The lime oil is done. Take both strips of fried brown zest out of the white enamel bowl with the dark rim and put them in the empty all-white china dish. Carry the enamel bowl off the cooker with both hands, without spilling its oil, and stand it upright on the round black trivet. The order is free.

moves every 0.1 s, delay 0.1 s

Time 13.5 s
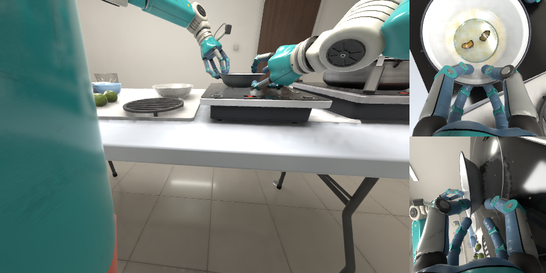C527 R542505359476529593437568463033t500477623i523500623m500523623r477500623e578482242 L517503397547584472515461409018t500516623i517500623m500485624r482500624e445453356

Lt500495500i494500500m500506500r506500500
Lt500495500i494500500m500507499r506500500
Lt500495500i494500499m500507499r507500499
Lt500499500i494500500m500502499r507500500
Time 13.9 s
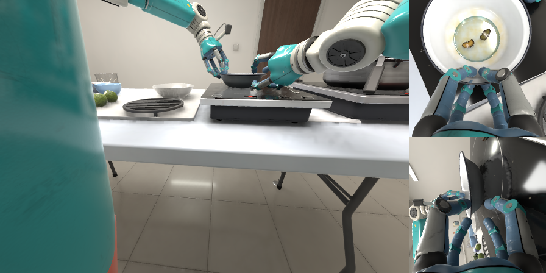C527 R542505359476529593437568463033t500477623i523500623m500523623r477500623e578482242 L517503397547584472515461409008t500511624i511500624m500490624r488500624e445453356

Lt500500499i499500499r505500499
Lt500492496i490500494m500513493r510500494
Lt500486492i482500488m500522487r518500488
Lt500482489i476500483m500527482r523500483
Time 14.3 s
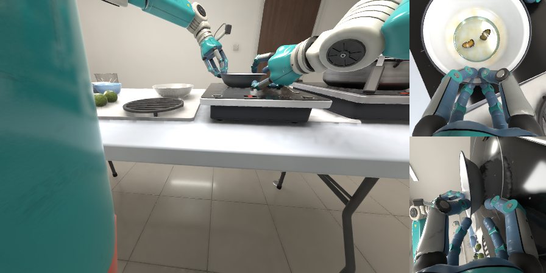C527 R542505359476529593437568463033t500477623i523500623m500523623r477500623e578482242 L517503397547584472515461409005t500509623i509500623m500491624r492500624e445453356

hold
L500498498
L501498495
L502498491
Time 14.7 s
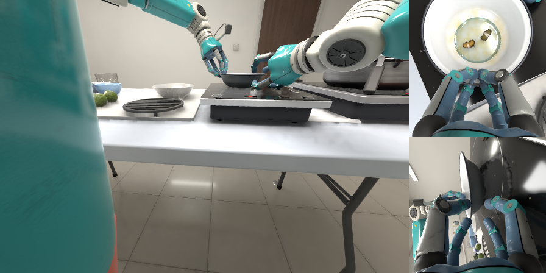C527 R542505359476529593437568463033t500477623i523500623m500523623r477500623e578482242 L517503396547584472515461409002t500508622i507500622m500492623r492500623e445453356

L503498488
L503498486
L504498485
L503498486
